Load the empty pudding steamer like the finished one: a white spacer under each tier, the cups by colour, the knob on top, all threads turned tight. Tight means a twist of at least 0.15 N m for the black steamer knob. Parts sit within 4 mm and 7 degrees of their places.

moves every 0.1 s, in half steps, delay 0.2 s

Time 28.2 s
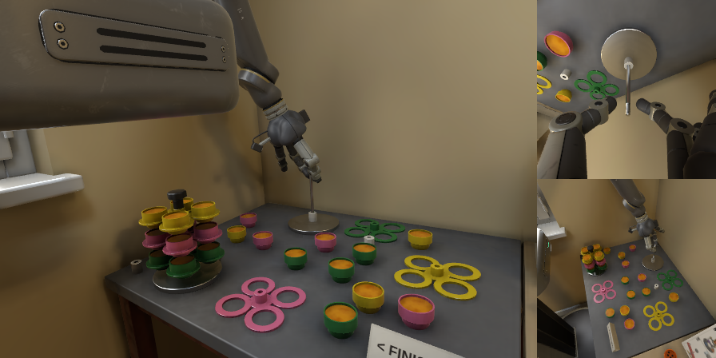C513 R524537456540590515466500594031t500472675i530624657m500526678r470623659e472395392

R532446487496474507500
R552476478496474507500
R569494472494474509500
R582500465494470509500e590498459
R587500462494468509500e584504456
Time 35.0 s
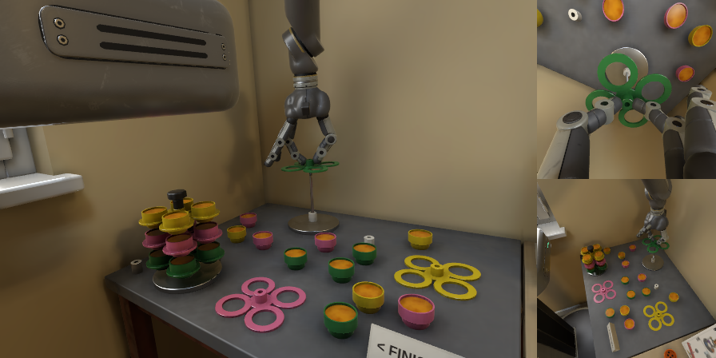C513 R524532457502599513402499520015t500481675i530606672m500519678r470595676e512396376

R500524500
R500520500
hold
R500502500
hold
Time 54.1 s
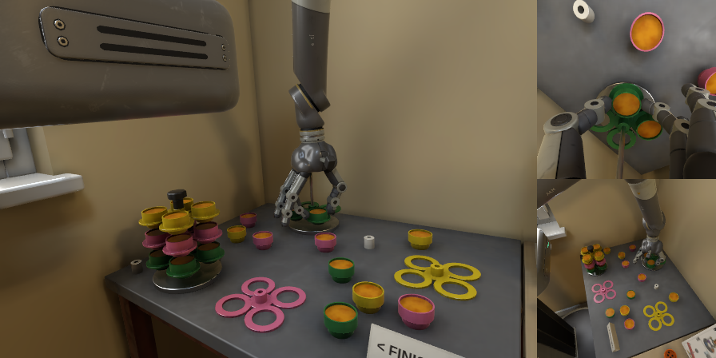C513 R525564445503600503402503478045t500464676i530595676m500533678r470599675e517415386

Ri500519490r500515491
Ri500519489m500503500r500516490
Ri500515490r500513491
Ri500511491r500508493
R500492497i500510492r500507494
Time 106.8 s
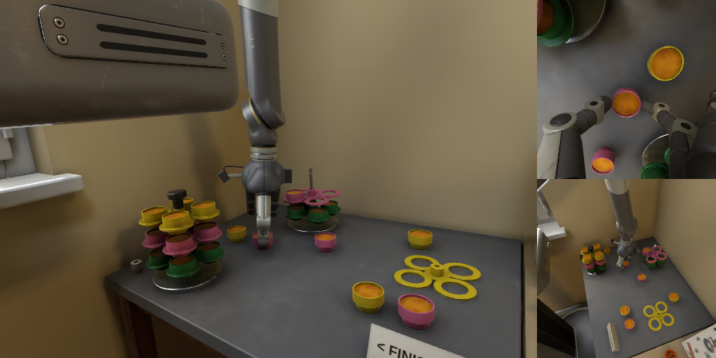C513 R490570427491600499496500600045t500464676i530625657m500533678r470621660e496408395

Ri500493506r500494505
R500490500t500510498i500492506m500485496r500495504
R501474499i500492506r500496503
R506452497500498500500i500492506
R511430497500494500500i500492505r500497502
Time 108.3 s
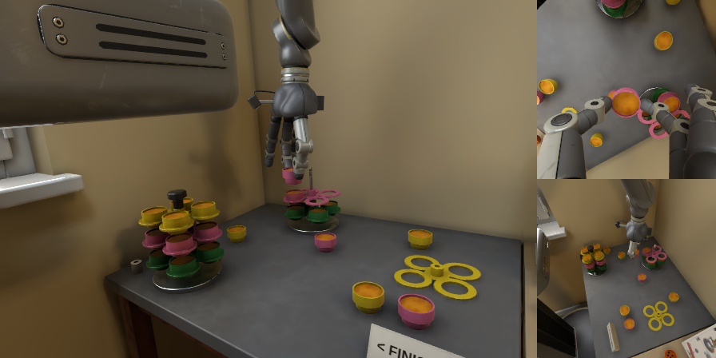C513 R515529425492600498471499596043t500465676i530598675m500531678r470602673e505383367

R569504570499484499500i500497501r500498501
R552512581500484500500
R537522589501484499500
R520534589501486499500
R508548575501486499500
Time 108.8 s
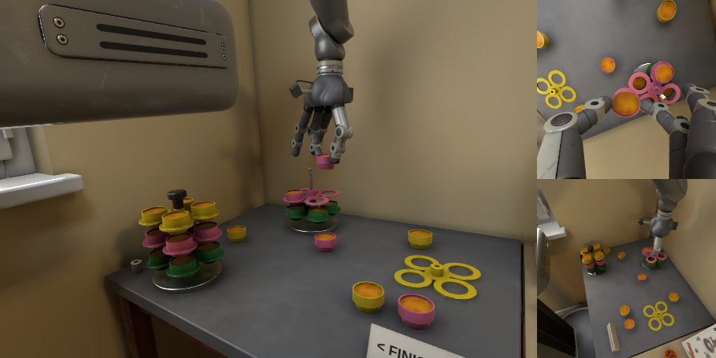C513 R534528443491600496456500590043t500465676i530595676m500531678r470598675e513398377

R502566552503488497500
R500568528503492497500
R500554511503496500500
R499534504503498500500
hold
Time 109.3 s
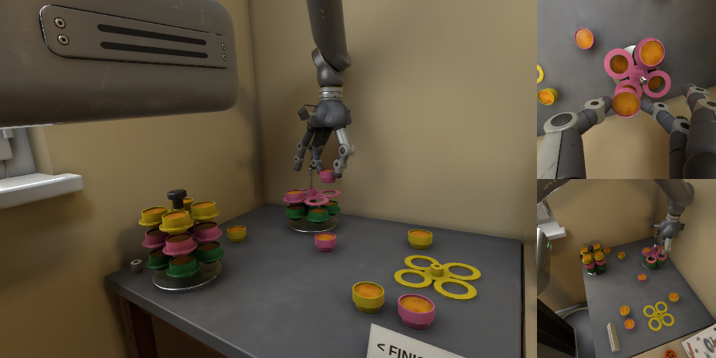C513 R536544458492600495446500584043t500465676i530595676m500531678r470598675e515416388

hold
R500498500
hold
R500502500
R499508501499500499500
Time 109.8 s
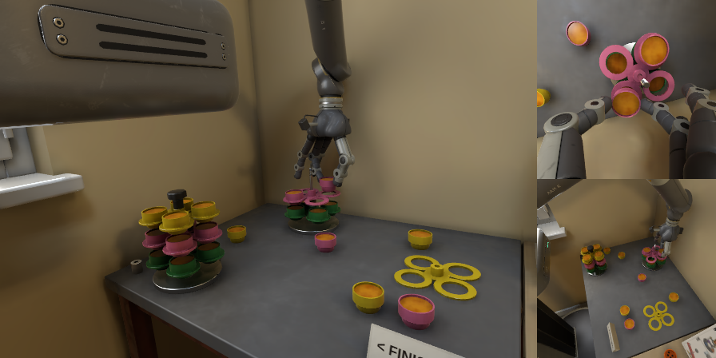C513 R536547458493600496446500584043t500465676i530595676m500531678r470598675e515417388

R499512501
R499514501
R500516500
R500516500
R500514500
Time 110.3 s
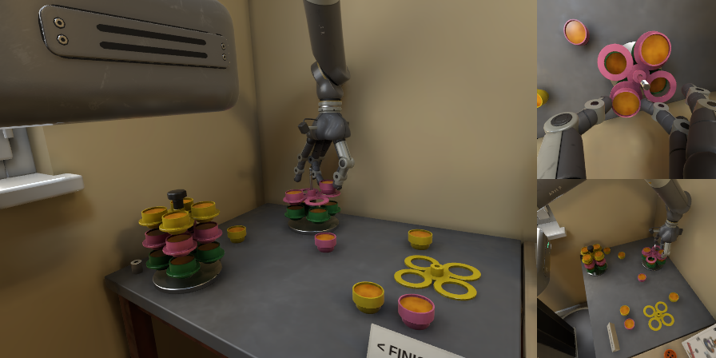C513 R535549459493600495446500584043t500465676i530595676m500531678r470598675e515418389

R500510500
R500506500
R500504500
hold
R499502499
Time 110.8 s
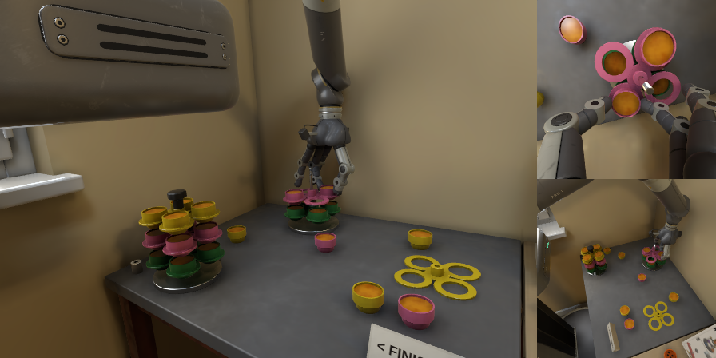C513 R535553459493600495446500584043t500465676i530595676m500531678r470598675e515421390

hold
hold
hold
Rt500505499m500493499
Rt500501500m500499500
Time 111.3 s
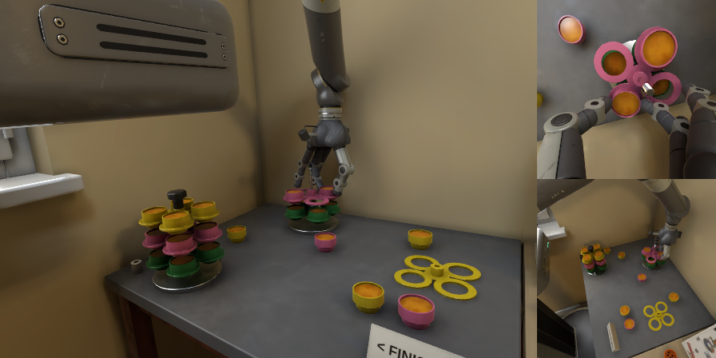C513 R535553459493600495446500584043t500465676i530595676m500531678r470598675e515421390

Rt500498500m500501500
Rt500497500m500502500
Rt500496500m500503500
Rt500495500i500509496m500506500r500507496
Ri500519490r500515491
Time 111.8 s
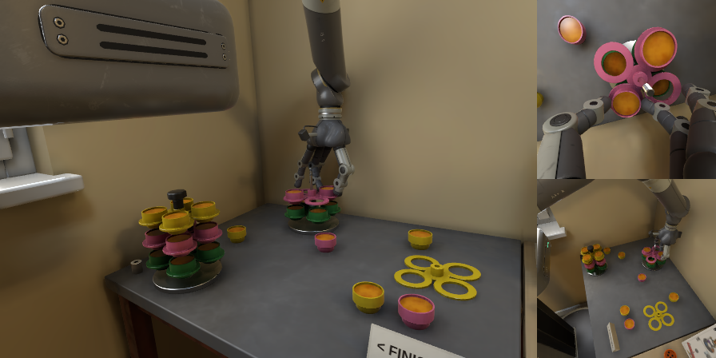C513 R535553459493600495446500584047t500463676i530595676m500533678r470598675e515421390

Ri500522486r500520487
Rt500499500i500518487r500517488
Ri500511491r500511491
R501490499i500508494r500506494
R501474499r500504496
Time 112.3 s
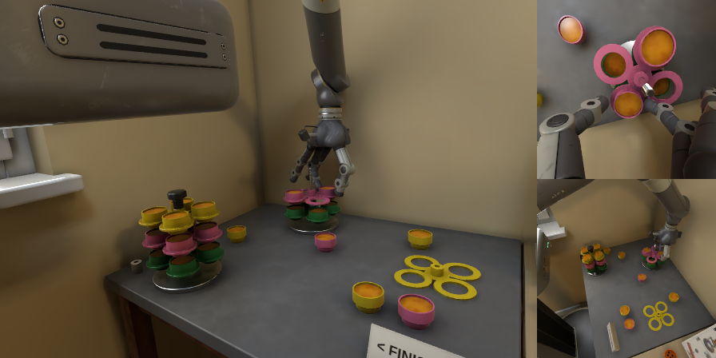C513 R535553459493600495446500584056t500459676i530620661m500539678r470620661e515421390

R500452497500496500500
R497432492501490499500i500501499
R495424482503486497500
R491426466501486496500
R488442446501484496500
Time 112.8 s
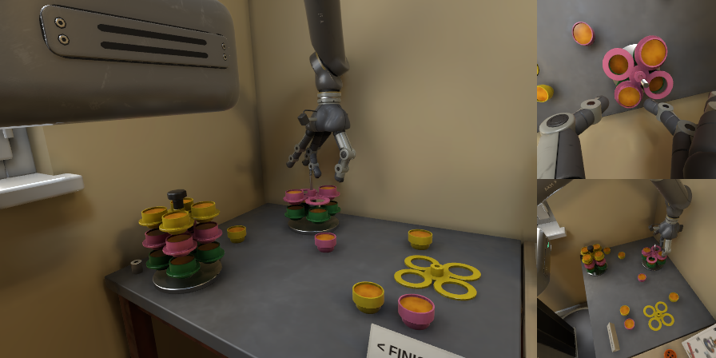C513 R535539457495600496441500581057t500459676i530624657m500539678r470624657e514409385

R482460427503480497500
R479480413503478497500
R479500407503478497500
R479526415504478496500
R482554430504478496500
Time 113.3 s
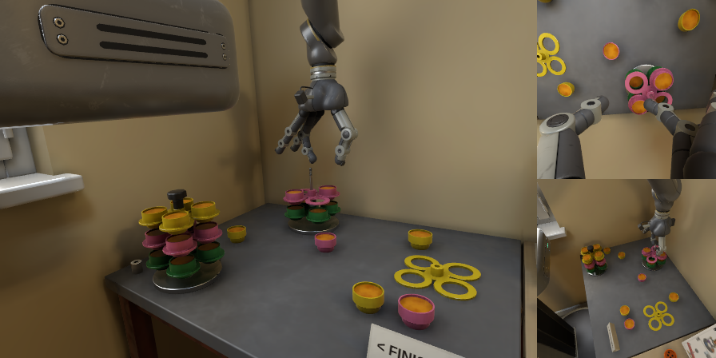C513 R531530439499600499428500569057t500459676i530625657m500539678r470624657e511393374

R486574442503480497500
R489586456503480497500
R492590468506480497500
R494588472506482497500
R494574477504488499500
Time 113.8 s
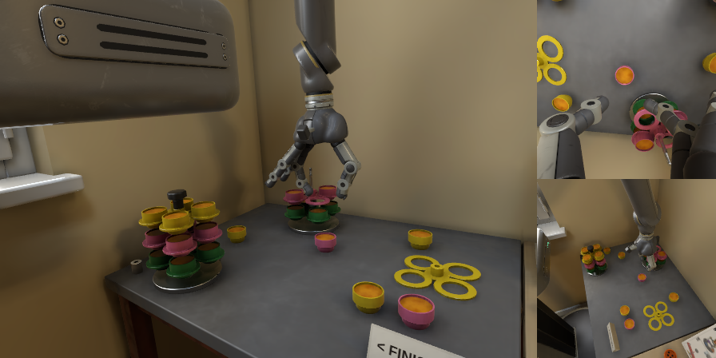C513 R527548422502600503415500553057t500459676i530625657m500539678r470624657e513392371

R496558485501492499500
R500536492
R500514497
hold
hold
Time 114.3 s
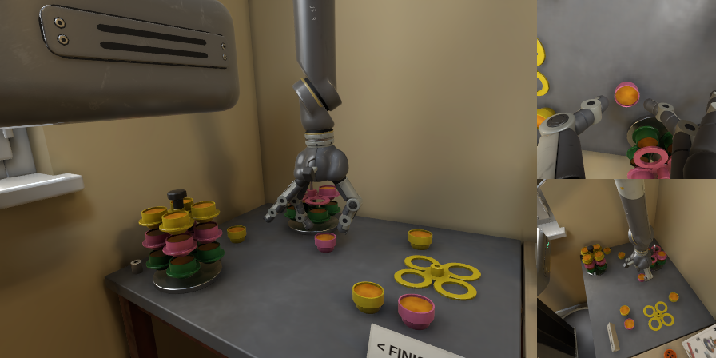C513 R526564418503600505411500546057t500459676i530625657m500539678r470624657e515402379

R499510501501500499500
R499520501
R499524501
R500522500
R501518499
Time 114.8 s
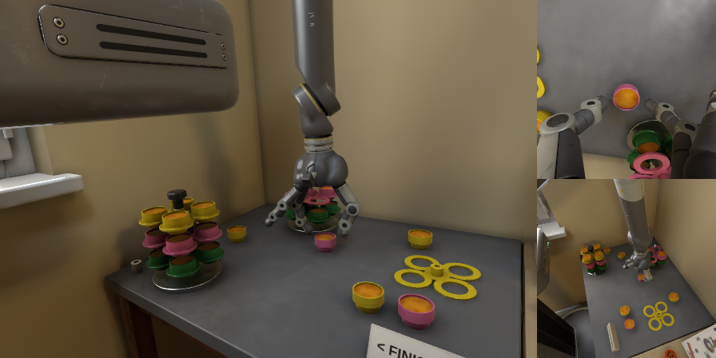C513 R525567418503600506411500546057t500459676i530625657m500539678r470624657e514404381

R500514500
hold
hold
hold
hold
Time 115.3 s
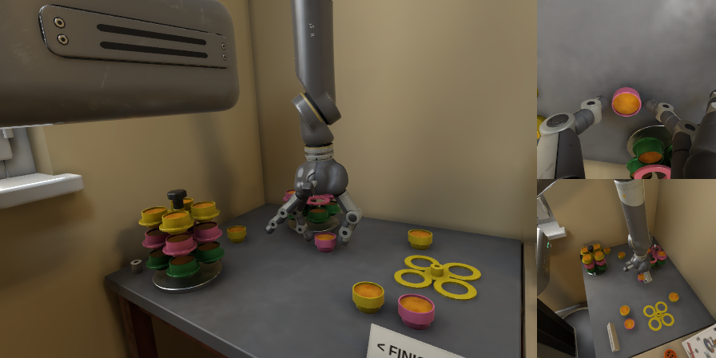C513 R525570418504600506411500546057t500459676i530625657m500539678r470624657e514408384

Rt500505500m500495500
hold
Rt500505500m500495500
Rt500505500m500495500
Rt500505500m500495500
Rt500502499i500499501m500497499
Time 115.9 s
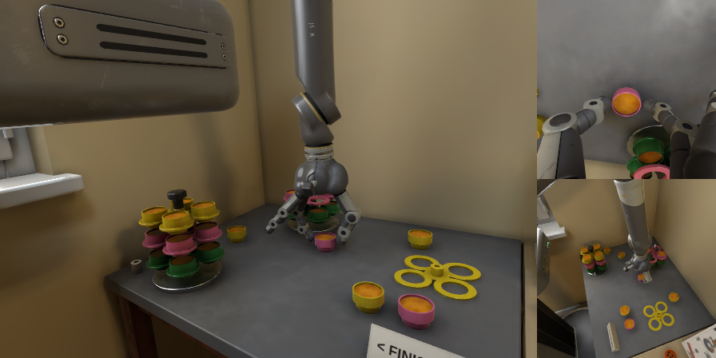C513 R525570418504600506411500546047t500464676i530625657m500534678r470624657e514408384

Rt500505499i500496504m500491498r500496504
Rt500508498i500493506m500486496r500493506
R500490500t500509498i500492507m500485496r500493506
R501472501t500511497i500490508m500485496r500492506
R500448506501492501500i500493505r500492506
R499426513501480501500i500494504r500492506
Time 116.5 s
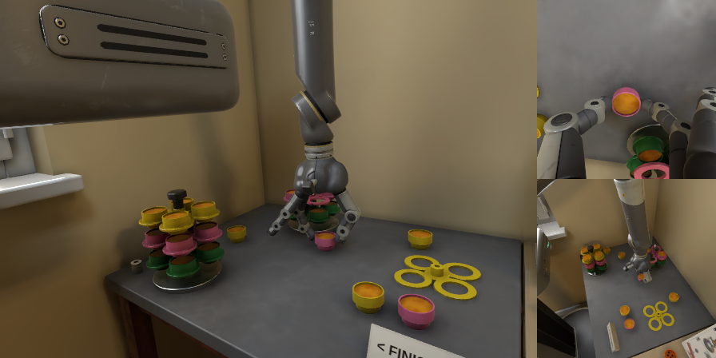C513 R525569418504600506411500546043t500465676i530616664m500531678r470618663e514407383

R502414524500466500500t500510498i500496503r500492505
R500410534500456500500i500495503r500492505
R501424551500456500500r500492505
R500450566499458501500i500498501r500492504
R500476578499462501500i500497502
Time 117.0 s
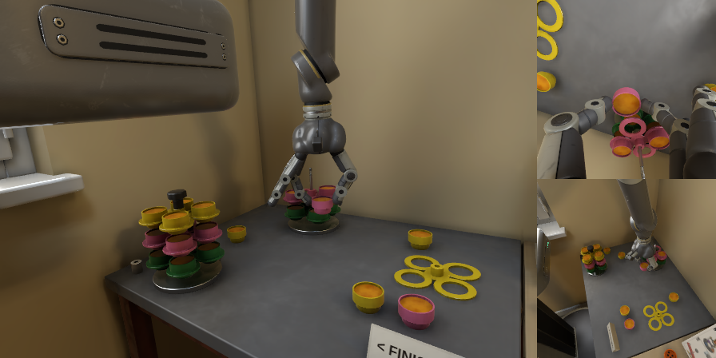C513 R525548425502600508402500519043t500466676i530607671m500532678r470606671e517395370

R500494581500466500500
R500508566500474500500i500497502r500496502
R499520541500486500500i500499500r500496502
R500522520
hold
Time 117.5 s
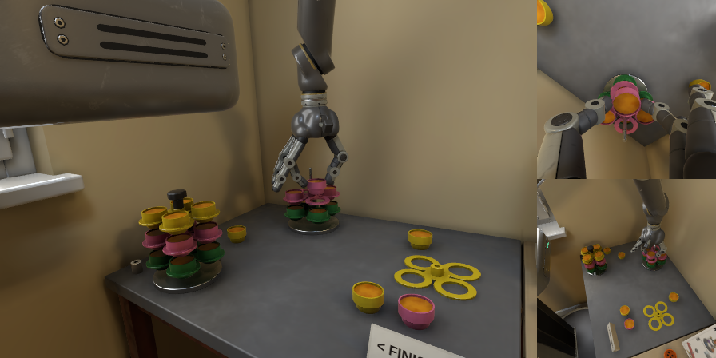C513 R525544444499600506401500488043t500466676i530603673m500532678r470597675e521401372

Ri500497501
R499498499503500500500i500496502
R500500500i500495502
Ri500495502
R501502501
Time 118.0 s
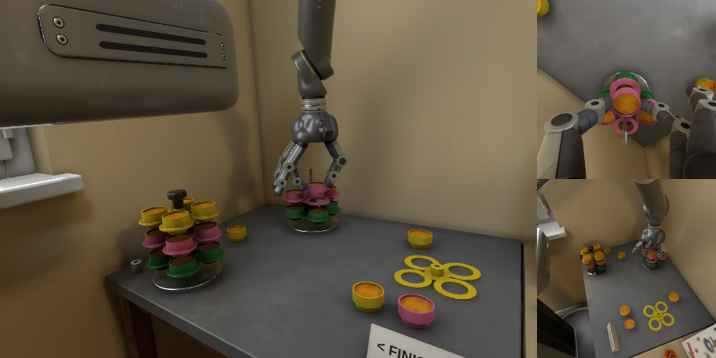C513 R525546445499600508401500487043t500466676i530599674m500532678r470595676e522404374

R504506501
R504512501
R501516501
R500516500
R500516500
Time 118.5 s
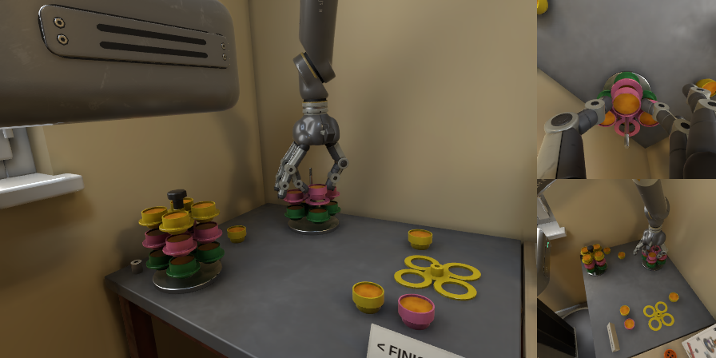C513 R526548445499600508401500487043t500466676i530596676m500532678r470595676e522405375

R500514500
R500510500
R500508500
hold
R500502500
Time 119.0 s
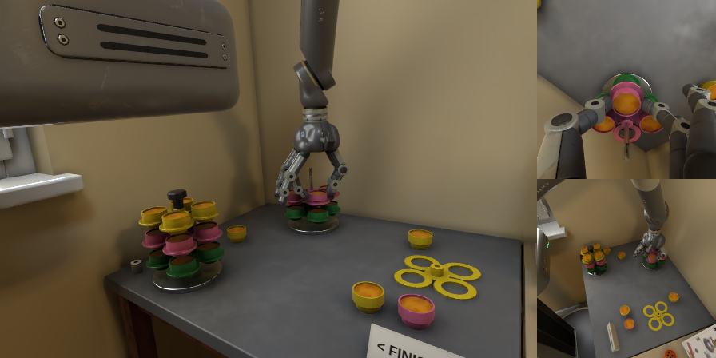C513 R526552446499600508401500487043t500466676i530596676m500532678r470595676e523408376

hold
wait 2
Rt500505499m500493498
Rt500501500m500499500
Rt500498500m500501500
Rt500497500m500502500
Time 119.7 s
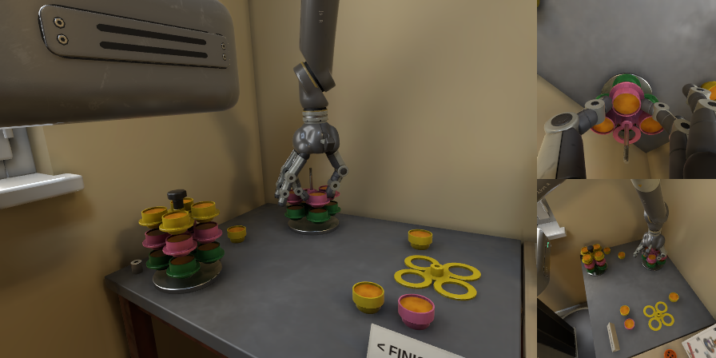C513 R526553446499600508401500487043t500465676i530596676m500532678r470595676e523408377

Rt500496500m500503500
Rt500495500i500508496m500505500r500508496
Ri500518490r500517491
Ri500520488r500517490
Ri500518488r500516489
Ri500512491r500513490
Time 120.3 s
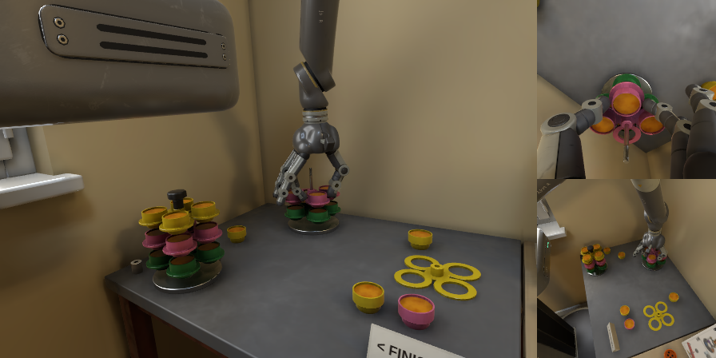C513 R526553446499600508401500487054t500460676i530603672m500537678r470603673e523408377

R501492496i500508494r500511491
R503474489i500504496r500507494
R507468467497510500500i500502498r500504497
R513478438497524500500i500503497
R519494415497538500500
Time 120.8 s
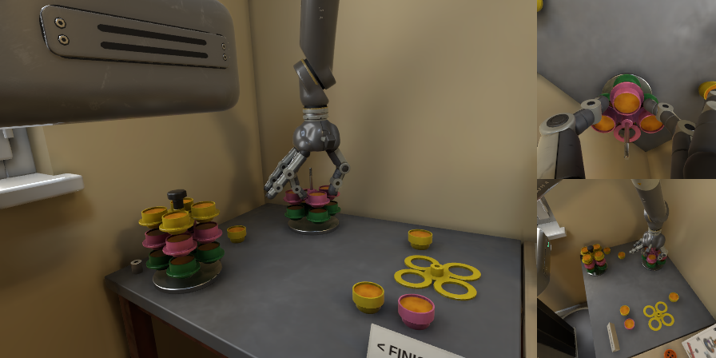C513 R526550445499600508401500487056t500459676i530623659m500538678r470622659e523406375

R523508402494548500500
R523516399493552502500
R524516401494554503500e494478483
R525516399494556503500e497482483
R524516401493556502500e504488482
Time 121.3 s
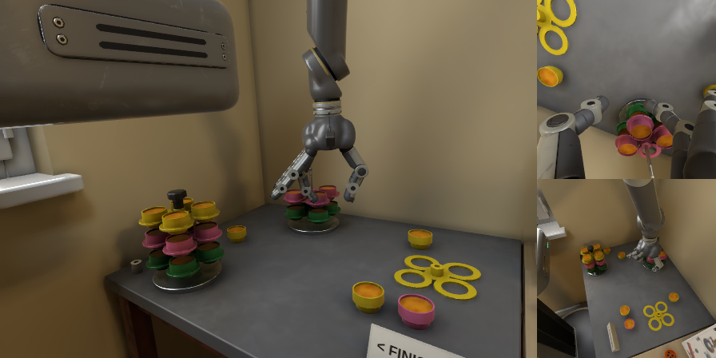C513 R531549422501600504403500524056t500459676i530622659m500538678r470624657e521396368

R523516402494556503500e511492477
R523516405494556503500e517494474
R521516404496556504500e522498469
R524516401496558504500
R525516399496556504500
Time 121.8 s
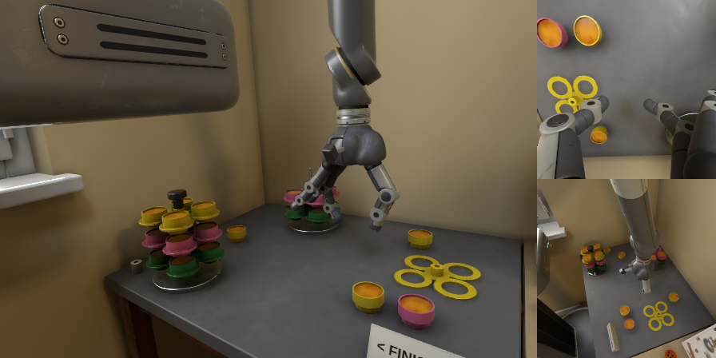C513 R538554392499600499434500575056t500459676i530623659m500538678r470624657e524393360

R524516398497554506500
R524518398497552506500
R523518402497548506500
R519522418499536504500
R513526440499520501500
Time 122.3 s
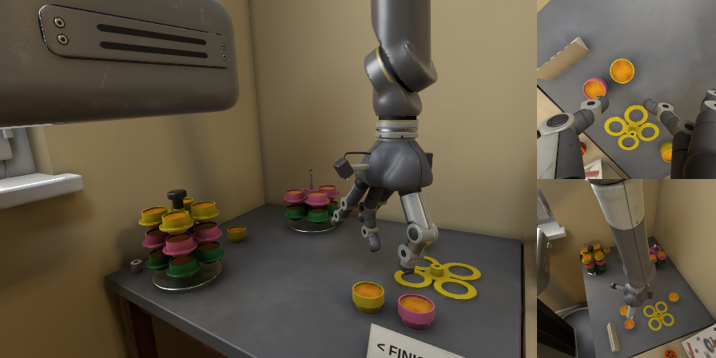C513 R544559366494600498476500597056t500459676i530623659m500538678r470624657e532394348

R508522466500508500500
R503510489500502500500
hold
hold
hold
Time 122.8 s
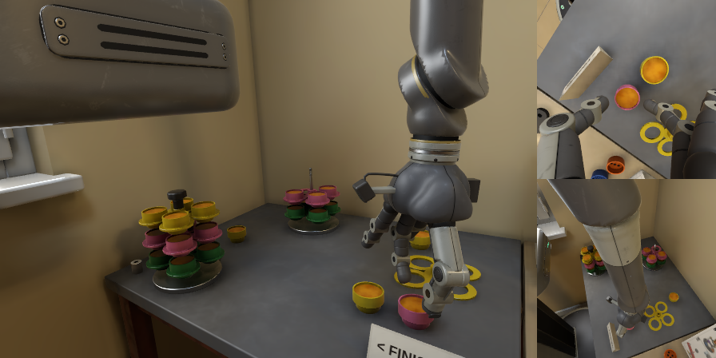C513 R547564352491600500495500600056t500459676i530623659m500538678r470624657e539398339

hold
R501510501
R501520501
R501524501
R500524500500502500500
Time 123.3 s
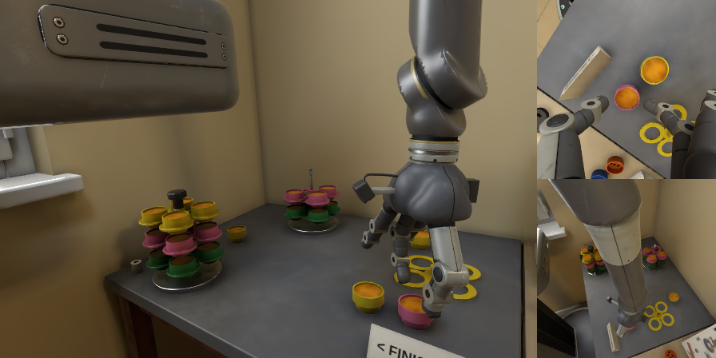C513 R547565352491600499495500600056t500459676i530623659m500538678r470624657e540399339

R500518500
R500512500
R500506500
hold
hold
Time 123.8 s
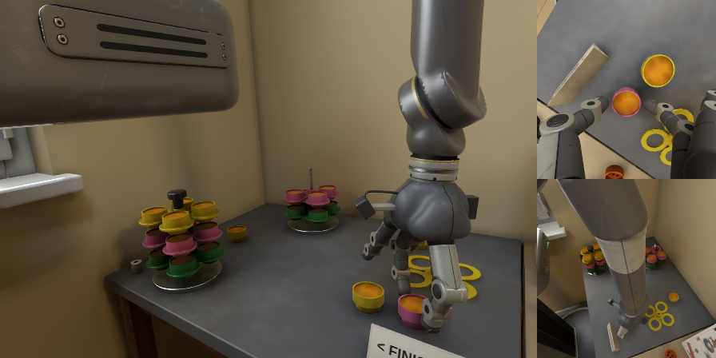C513 R548570353491600499496500600056t500459676i530623659m500538678r470624657e542404341

R500500500t500504500i500502498m500496500
Rt500505500m500495500
hold
Rt500505500m500495500
Rt500505500m500495500
Rt500501500m500499500
Rt500504499i500502498m500494498r500499501
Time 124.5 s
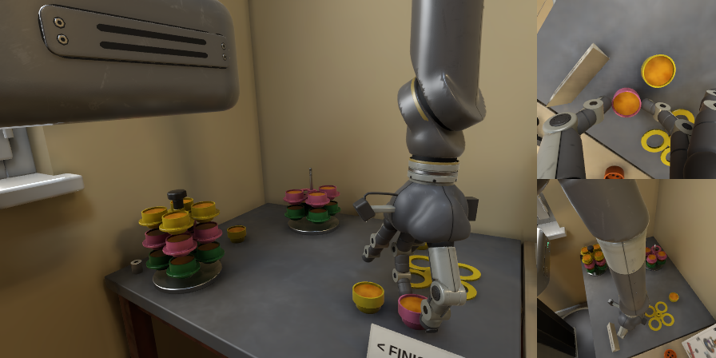C513 R548570353491600499496500600046t500464676i530622660m500533678r470624657e542404341

Rt500507498i500498502m500488497r500495504
R500498500t500509498i500494505m500485496r500491508
R500482500t500509498i500492506
R500460503500498500500t500510497i500492506m500485496r500492506
R499436510500492500500i500493505r500492506
R495418517500484500500t500510498i500493505r500492505
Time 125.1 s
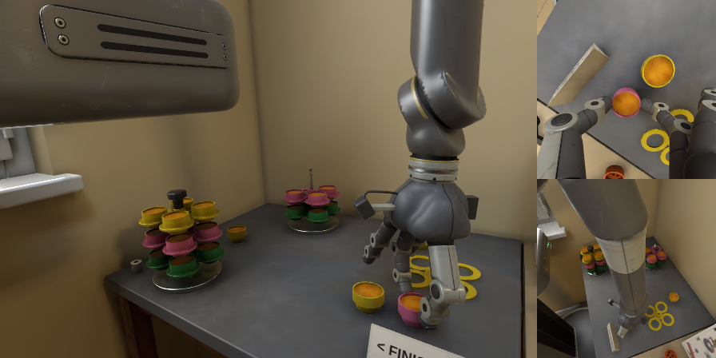C513 R548569353491600499496500600043t500465676i530616664m500531678r470617664e542403341

R493408527500480500500i500494504r500493505
R492404534500478500500
R491406541499476501500i500499500r500496503
R489408545499474501500i500499500r500501499
R489410551500474503500i500498501
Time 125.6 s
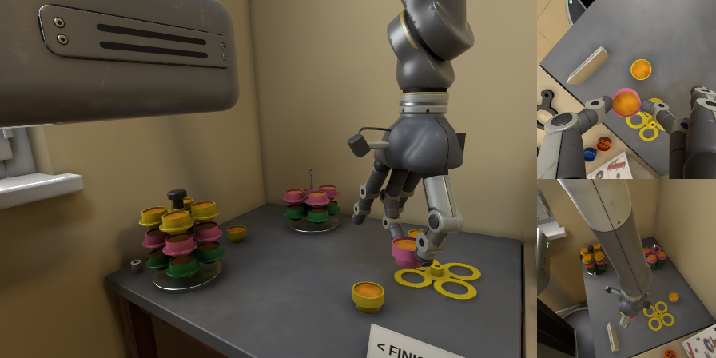C513 R546544359492600498479500598042t500466676i530606672m500531678r470607671e525381335

R487412554500474503500i500495503
R487416560500472500500
R485422570500470500500
R483432578500470503500
R480442584500472503500
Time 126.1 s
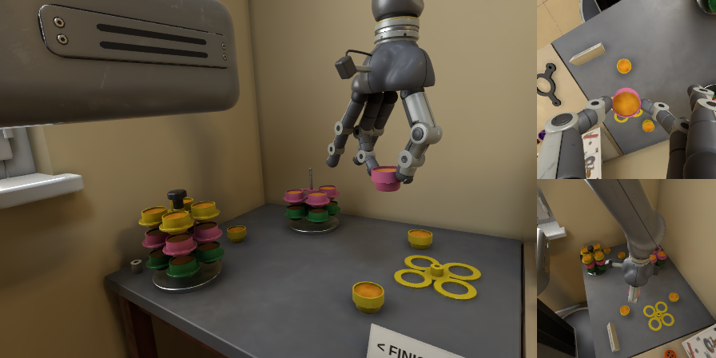C513 R543522372493600496457500590042t500466676i530602674m500531678r470603673e512371333

R481452591500472500500
R479464596500470500500
R477476598499470501500
R479486599500470500500
R477494601501470501500
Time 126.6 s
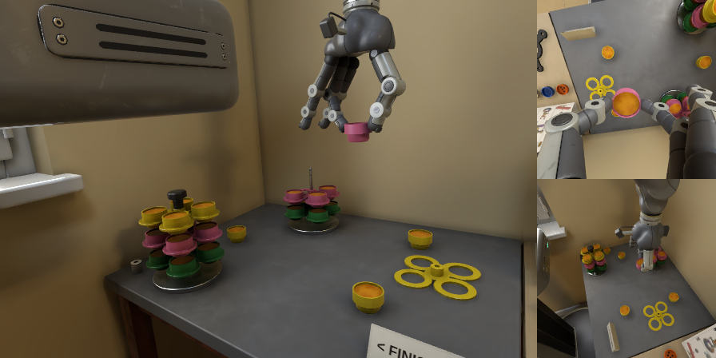C513 R538506396494600494433500574042t500466676i530601674m500531678r470603673e506369338

R476498602501470501500
R477500604501470499500
R476500602501470499500
R475500601501470501500
R477500601501470501500
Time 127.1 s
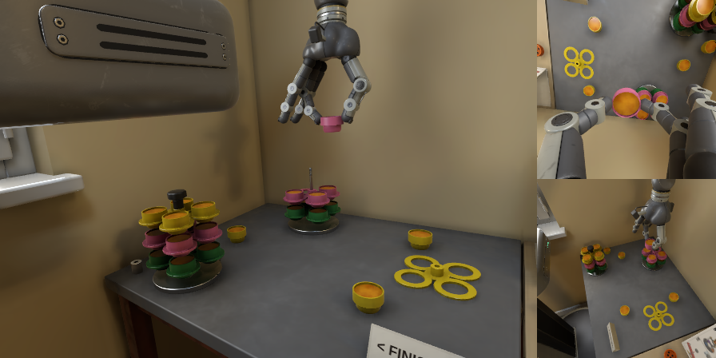C513 R531504427496600492413500549042t500466676i530601674m500531678r470603673e511380357

R479500602501470499500
R477502598501472499500
R479518588501474499500
R483540575501476499500
R488568558503476500500
